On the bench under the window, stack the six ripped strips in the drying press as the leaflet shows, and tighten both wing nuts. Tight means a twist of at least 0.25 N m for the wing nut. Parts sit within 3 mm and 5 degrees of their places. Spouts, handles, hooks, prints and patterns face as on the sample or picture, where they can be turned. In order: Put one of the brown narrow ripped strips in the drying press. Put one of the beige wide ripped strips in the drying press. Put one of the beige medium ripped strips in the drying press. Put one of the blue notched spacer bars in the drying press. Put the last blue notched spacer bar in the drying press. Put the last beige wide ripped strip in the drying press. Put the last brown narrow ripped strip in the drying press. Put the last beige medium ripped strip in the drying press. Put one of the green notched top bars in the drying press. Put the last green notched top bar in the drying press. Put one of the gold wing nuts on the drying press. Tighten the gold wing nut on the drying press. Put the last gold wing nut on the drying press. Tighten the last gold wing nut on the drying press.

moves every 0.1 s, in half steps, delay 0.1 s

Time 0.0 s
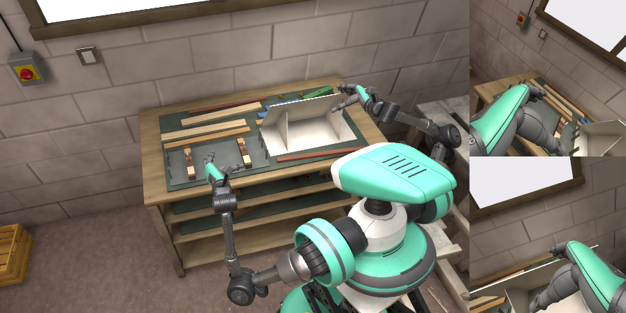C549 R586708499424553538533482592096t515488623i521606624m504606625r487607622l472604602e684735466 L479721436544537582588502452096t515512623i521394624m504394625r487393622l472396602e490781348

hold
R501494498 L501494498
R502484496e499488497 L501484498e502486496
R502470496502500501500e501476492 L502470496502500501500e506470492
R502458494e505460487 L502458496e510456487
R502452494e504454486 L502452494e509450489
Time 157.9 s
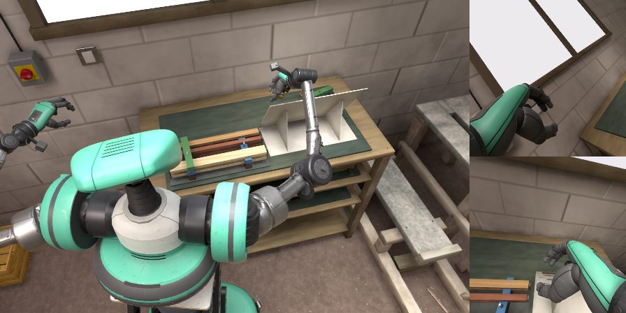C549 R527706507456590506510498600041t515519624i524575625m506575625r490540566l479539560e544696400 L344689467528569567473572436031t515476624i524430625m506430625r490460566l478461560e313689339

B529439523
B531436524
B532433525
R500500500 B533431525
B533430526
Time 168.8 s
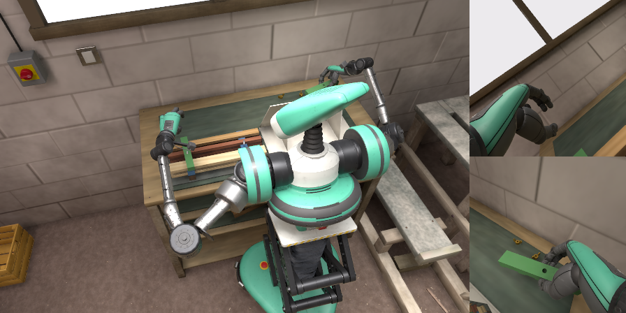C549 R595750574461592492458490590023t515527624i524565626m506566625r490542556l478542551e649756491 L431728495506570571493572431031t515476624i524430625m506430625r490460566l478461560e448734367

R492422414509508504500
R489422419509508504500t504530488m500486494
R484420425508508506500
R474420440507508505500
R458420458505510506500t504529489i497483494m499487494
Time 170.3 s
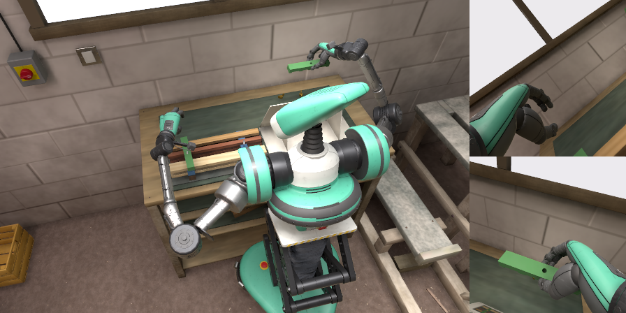C549 R569702549451586514481474595023t515527624i524565626m507566625r490543556l478542551e644737503 L431728495506570571493572431031t515476624i524430625m506430625r490460566l478461560e448734367

B499501499
Rt504529489 B497503496
B493507491
B489512486
B485516482
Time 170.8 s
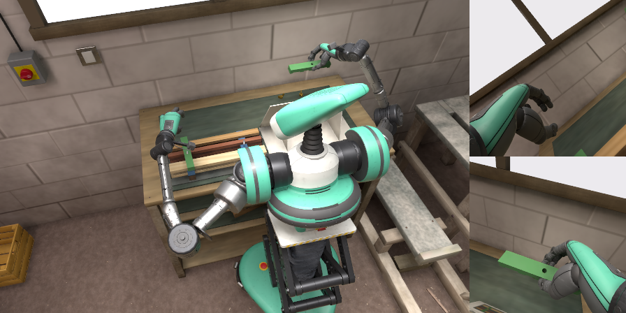C549 R571703547451586514483474595023t515527624i524565626m507566625r490543556l478542551e644738501 L431728495507570571492572431031t515476624i524430625m506430625r490460566l478461560e447734366

B482520477
B479523473
B476527468
B473530465
B471534461
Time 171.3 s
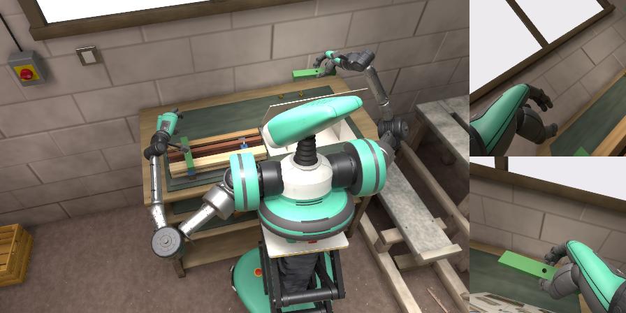C549 R573703533453586519491474596023t515527624i524565626m507566625r490543556l478542551e643738482 L430728494513570570486572432031t515476624i524430625m506430625r490460566l478461560e434734365

B469537458
B466539455
B464541453
B463543451
B462545450
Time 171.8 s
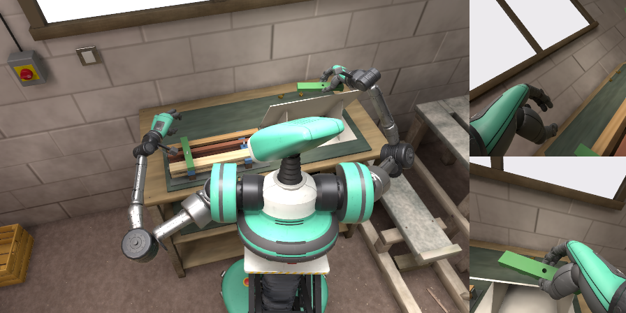C549 R575703509456586526506474596023t515527624i524565626m507566625r490543556l478542551e636738449 L428728492524570567475572435031t515476624i524430625m506430625r490460566l478461560e413734364

B461545449
B461546448
B461546447
B461546447
B461545448
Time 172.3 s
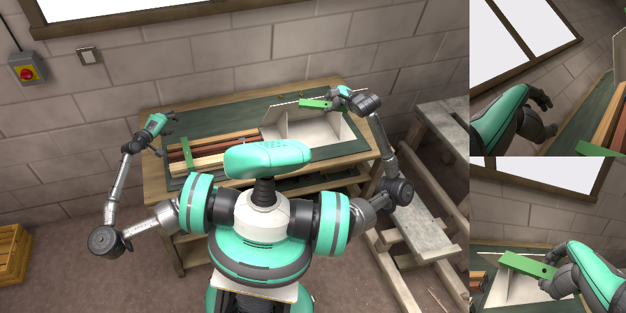C549 R572702480462586533524474594023t515527624i524565626m507566625r490543556l478542551e622738410 L424728491536570562464572440031t515476624i524430625m506430625r490460566l478461560e387734367

B462544450
B463542452
B465540454
B467538456
B469536458
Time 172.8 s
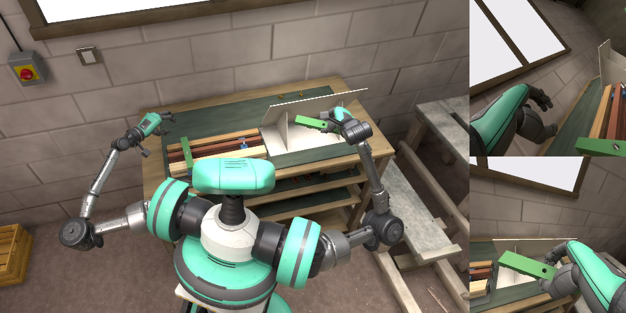C549 R565702454468586540539474588023t515527624i524565626m507566625r490543556l478542551e602738376 L421728490546570555454572447031t515476624i524430625m506430625r490460566l478461560e363734375

B471533462
B474530465
B477527470
B480523473
B483519478
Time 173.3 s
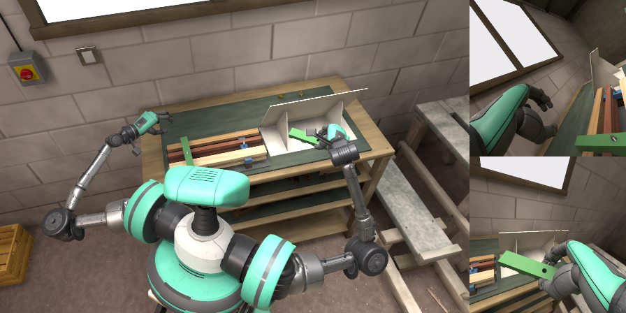C549 R557702436473586543550474583023t515527624i524565626m507566625r490543556l478542551e583738354 L419728490553570549448572454031t515476624i524430625m506430625r490460566l478461560e346734384

B486514483
B490510488
B494506492
B497503496
hold
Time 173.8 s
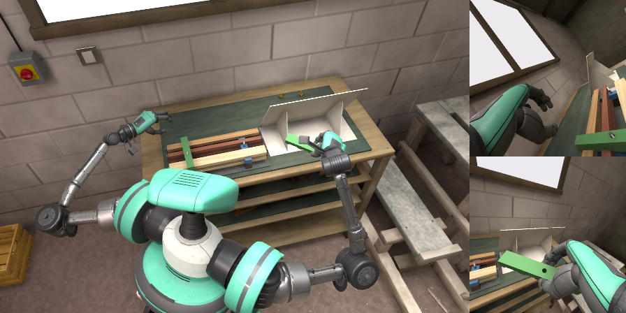C549 R554702430476586544554474580023t515527624i524565626m507566625r490543556l478542551e574738345 L418728490555570546446572456031t515476624i524430625m506430625r490460566l478461560e339734388

hold
hold
hold
R498500500t505529489
R493504507498502500500
R484510515498504502500
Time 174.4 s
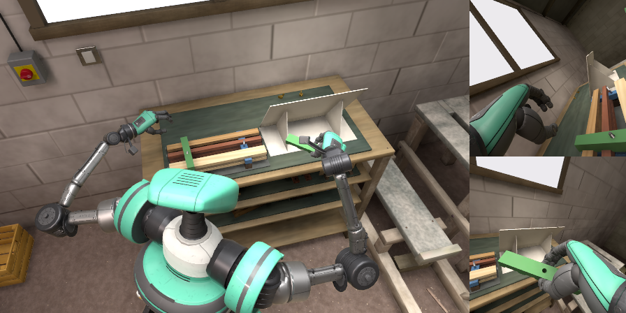C549 R554702430475586544554474580023t515527624i524565626m507566625r490543556l478542551e574738344 L418728490555570546446572456031t515476624i524430625m506430625r490460566l478461560e339734388

R471518532497508505500
R457526546495510507500
R446534560491514508500
R441540567490516510500
R437544570492518510500
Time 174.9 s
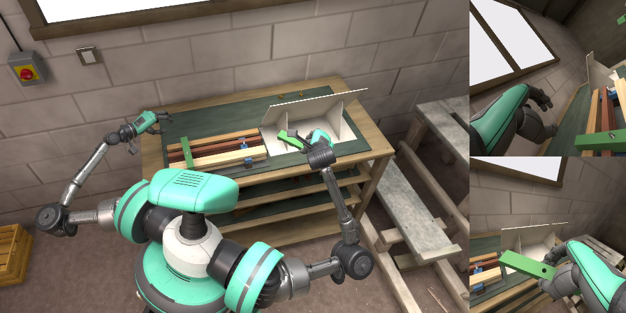C549 R546708439475587543561480577023t516527624i524565626m507566625r490543556l478542551e571737353 L418728490555570546446572456031t515476624i524430625m506430625r490460566l478461560e339734388

R435546570492518510500
R435546570493520507500
R437546570493522507500
R439548570495522507500
R439550570495522507500
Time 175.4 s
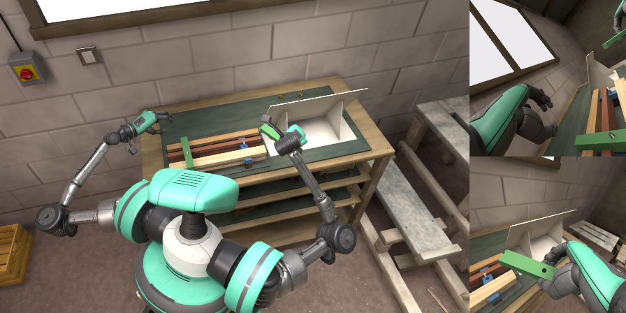C549 R530720457475588540574491566023t516527624i524565626m507566625r490543556l478542551e562737370 L418728490555570546446572456031t515476624i524430625m506430625r490460566l478461560e339734388

R439550570495524507500
R437550568495526505500e449482556
R437550566495526505500e458460548
R436552562497528505500e457446544
R435556558497530505500e447444546
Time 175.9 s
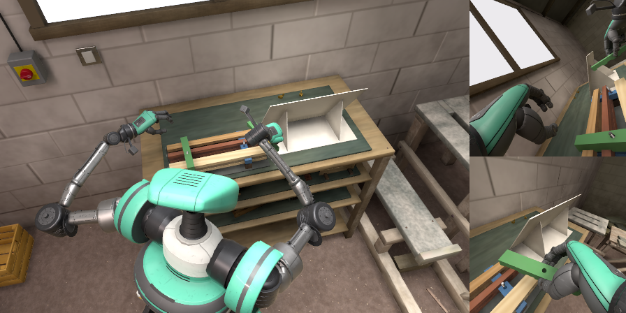C549 R514733475479589541587498549023t516527624i524565626m507566625r490543556l478542551e549734385 L418728490555570546446572456031t515476624i524430625m506430625r490460566l478461560e339734388

R434556552498532502500e432452549
R439552547498532500500e425462546
R446544540498528500500e425466538
R460532527498520500500e440474527
R475518517500512500500e460482515
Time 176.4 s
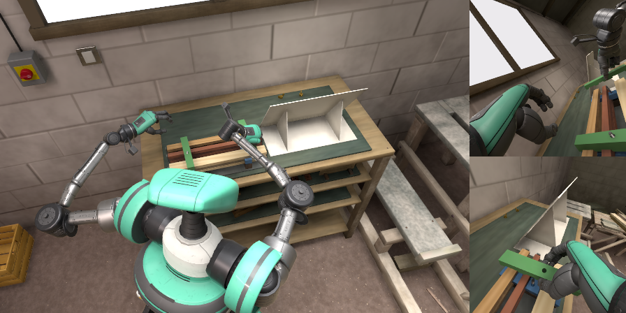C549 R499747488489590543597501525023t516527624i524565626m507566625r490543556l478542551e533723397 L418728490555570546446572456031t515476624i524430625m506430625r490460566l478461560e339734388

R489508506500506500500
Rt502522493i498487496m499491496r500501499l500500499
Rt502520494i498488497m499492497
hold
Rt502521493
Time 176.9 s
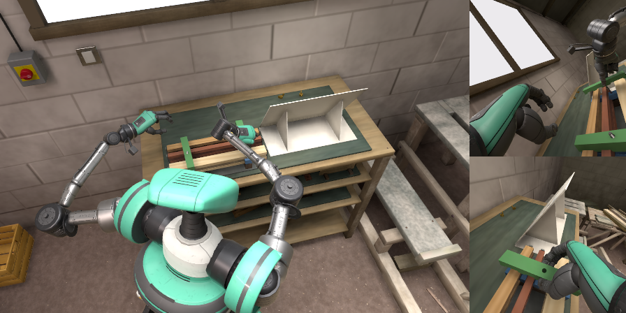C549 R496749490491590543598501519024t516527624i524566626m507566625r490543556l478542551e527721399 L418728490555570546446572456031t515476624i524430625m506430625r490460566l478461560e339734388

R500500500
R502504502500498500500e504494499
R503506504500496500500t502523493i498486496m499491497e506490497
R502506502e506488497
R500504500500498500500t502524492i498486495m499490496e504488497
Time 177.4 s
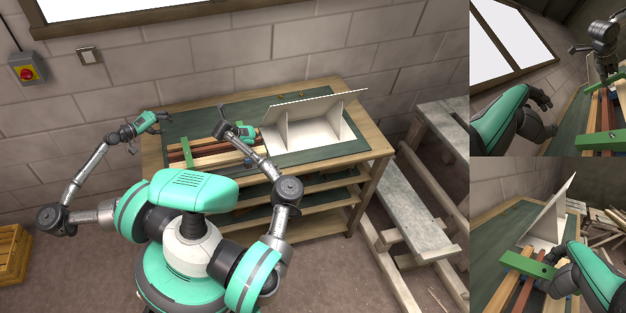C549 R496750491491590543598501520024t516527624i524566626m506566625r490543555l478542550e528720398 L418728490555570546446572456031t515476624i524430625m506430625r490460566l478461560e339734388

R500510498t503528490i498484494m500488495e504492499
R500508500t503531488i498482494m500487494e504494497
Rt504532487i498482494m500486494
R500498500
hold
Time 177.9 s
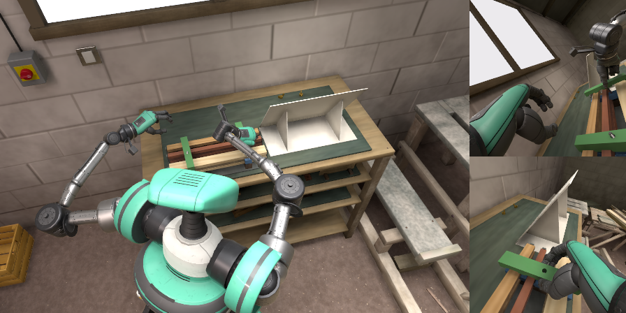C549 R496752491490590543598501521023t515527624i525565626m507566625r490543555l478542550e528718398 L418728490555570546446572456031t515476624i524430625m506430625r490460566l478461560e339734388

hold
R500508498
R500518498t504530488i497483494e502498500
R500524500e504494497
R500522500t504529489i497484495m499487495e500494500
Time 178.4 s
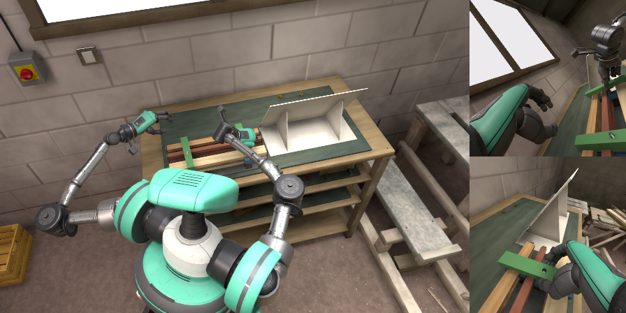C549 R496755491490590543598501521023t515527624i525565626m507566625r490543555l478542550e529718398 L418728490555570546446572456031t515476624i524430625m506430625r490460566l478461560e339734388

R500518500
R502512498
R501508496
hold
R500502500t503528490m499488495
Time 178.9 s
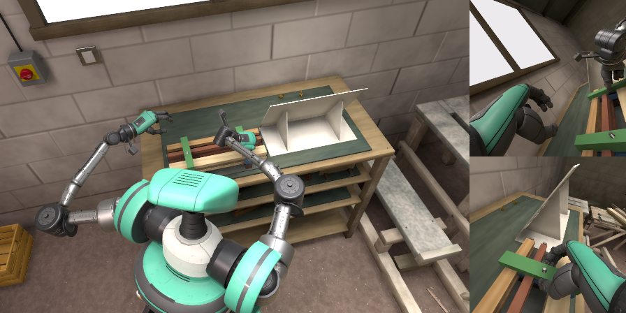C549 R496758490490590543598501521023t515527624i524565626m507566625r490543555l478542550e529718398 L418728490555570546446572456031t515476624i524430625m506430625r490460566l478461560e339734388

R499502504
R498502502
R500502500
hold
hold
R498500498500506500500
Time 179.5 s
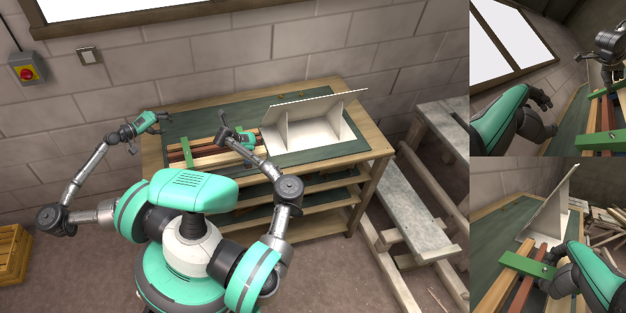C549 R496759491490590543598500521023t515527624i524565626m507566625r490543555l478542550e529719398 L418728490555570546446572456031t515476624i524430625m506430625r490460566l478461560e339734388

R496500499500510500500
R496500499500508500500
Rt503521493i498488496m499491496
Rt501507498i499496499m500497499
Rt500499500i500501500m500501500
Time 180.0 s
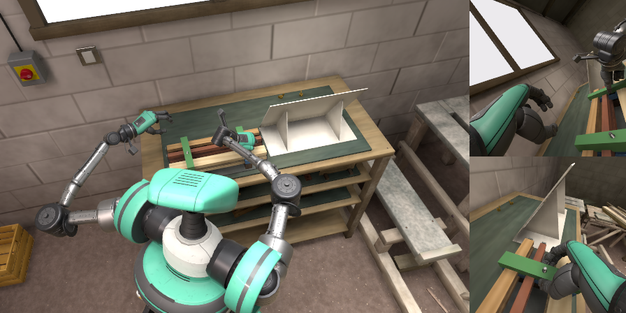C549 R496759491493590544599500516024t515527624i524566626m506567625r490543555l478542550e527719399 L418728490555570546446572456031t515476624i524430625m506430625r490460566l478461560e339734388

Rt500498500i500501500
Rt500498500i500502500m500501500
Rt500498500i500502500m500502500
Rt500495500i500506500m500505500r500499501l500499501
Rm500507500r500497503l501497503
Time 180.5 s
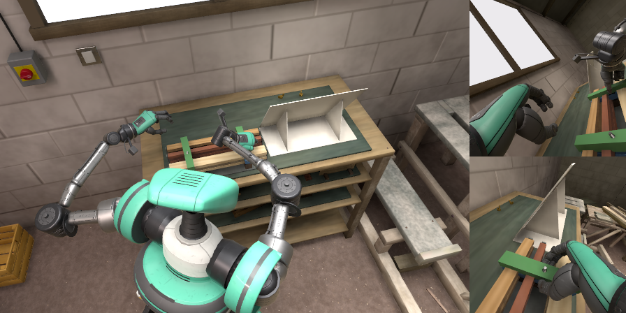C549 R496759491492590543599500516030t515524624i524569626m507570625r490543555l478542550e527719399 L418728490555570546446572456031t515476624i524430625m506430625r490460566l478461560e339734388

Ri499504499m500505500r500499505l500499504
Ri499501499m499500500r500497505l501498504
Rm500498500r500499506l501499505
Rm500498500l501499504
Rr500501503l500500503
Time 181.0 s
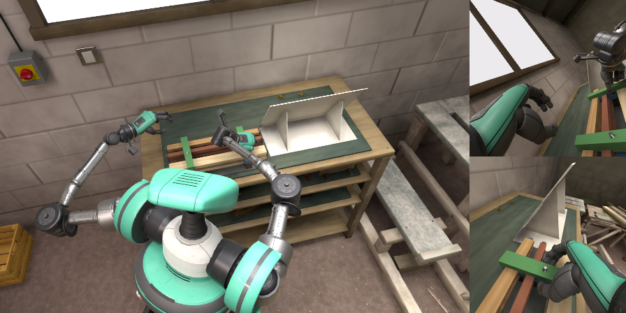C549 R496759491492590544599500516038t515520624i524573625m506573625r490540562l479539556e527719399 L418728490555570546446572456031t515476624i524430625m506430625r490460566l478461560e339734388

Rr500500502l500500502
Rr500500502
hold
R500496500
R500490500
R502482498
R503472495
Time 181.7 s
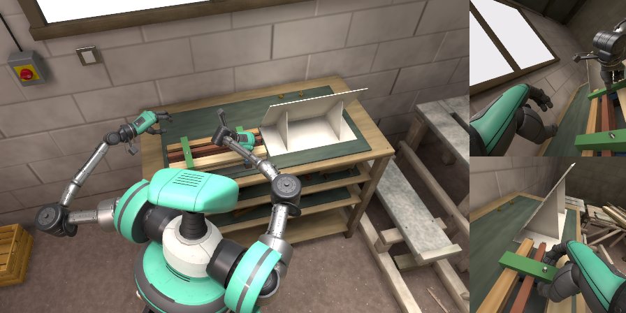C549 R496758491492590544599500516038t515520624i524573625m507573625r490540566l478539559e527718399 L418728490555570546446572456031t515476624i524430625m506430625r490460566l478461560e339734388

R512466488500498500500
R526464475500494498500
R545470455498488498500e571480467
R562476438498484498500e593484451
R574484426497482496500e604490435
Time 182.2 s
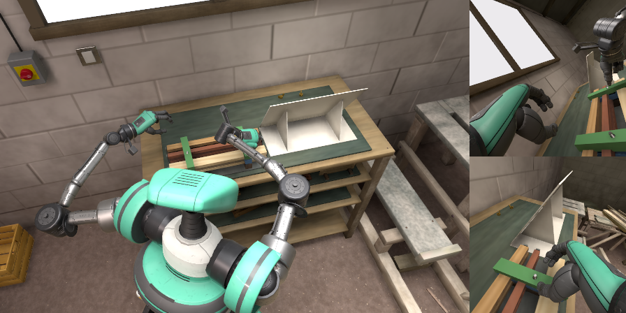C549 R500750486491590543598500520038t515520624i524573625m507573625r490540566l479539559e535715395 L418728490555570546446572456031t515476624i524430625m506430625r490460566l478461560e339734388

R579486421495480497500e604496423
R581488417495478497500e598498413
R583488416495478497500e592500402
R583490416497478496500e583502394
R581490417497478496500
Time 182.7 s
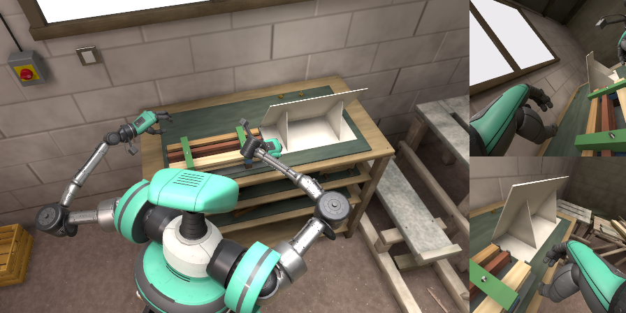C549 R520747466487591539593497537038t515520624i524573625m507573625r490540566l479539559e560714375 L418728490555570546446572456031t515476624i524430625m506430625r490460566l478461560e339734388

R578494415497478494500
R578496415497476494500
R576498413497474492500e539512367
R576502411497474492500e526510361
R574500412499474492500e513510356
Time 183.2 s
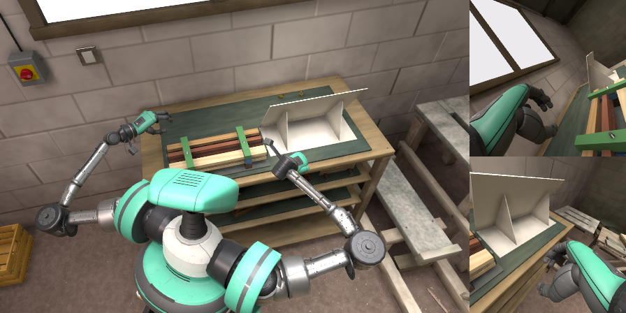C549 R539746444484593534583494556038t515520624i524573625m507573625r490540566l478539559e575716344 L418728490555570546446572456031t515476624i524430625m506430625r490460566l478461560e339734388

R576502411499472492500
R576500411499472492500
R576502411499474492500
R571502410500474490500
R565502407502474487500
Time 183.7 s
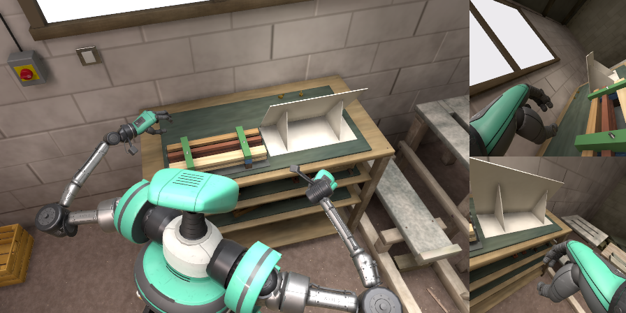C549 R558746422483594529567489573038t515520624i524573625m507573625r490540566l479539559e574720308 L418728490555570546446572456031t515476624i524430625m506430625r490460566l478461560e339734388

R560502402503476483500
R553504397506478479500
R546506394508480476500e409516390
R544506393508480474500e401522402
R544506393508480474500e398528417
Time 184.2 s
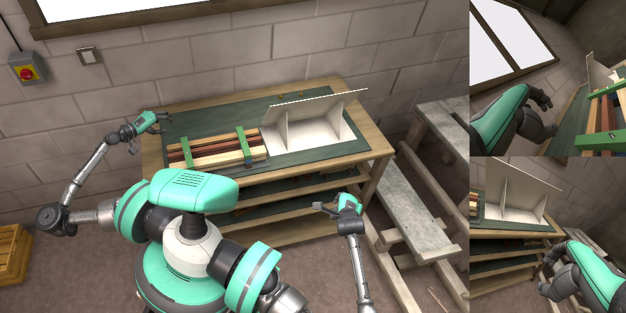C549 R573747397492595531548477585038t515520624i524573625m507573625r490540566l479539559e556722278 L418728490555570546446572456031t515476624i524430625m506430625r490460566l478461560e339734388

R543508391508480474500e396532431
R543506397508482476500e405540448
R538504408508482478500e425544469
R530506428505486483500
R520504452504490487500
